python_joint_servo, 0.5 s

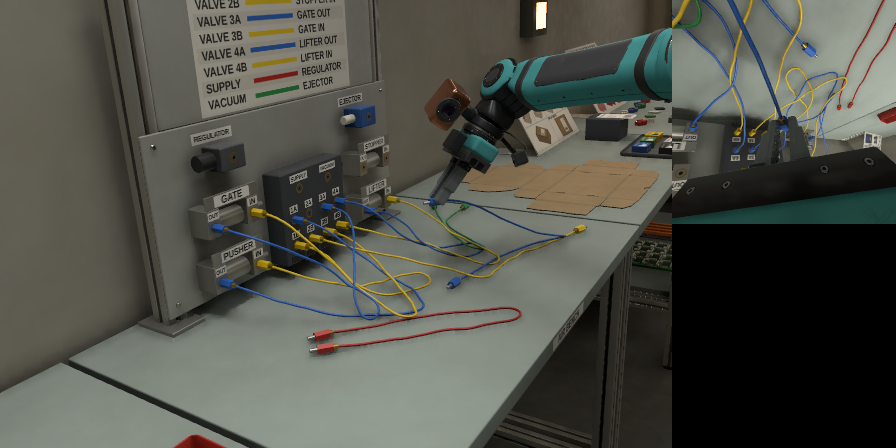R joints -2 6 93 38 76 -86, 744 158 148, 9 60 -79, -99 17 2, 14. Camera -236 702 472, 90 -31 -31, -35 -93 -7
arm.servo_j([-0.034, 0.113, 1.627, 0.669, 1.323, -1.507])
arm.gripper.move(0.014)

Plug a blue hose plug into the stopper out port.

arm.servo_j([-0.089, 0.243, 1.425, 0.473, 0.974, -0.827])
arm.gripper.move(0.000)
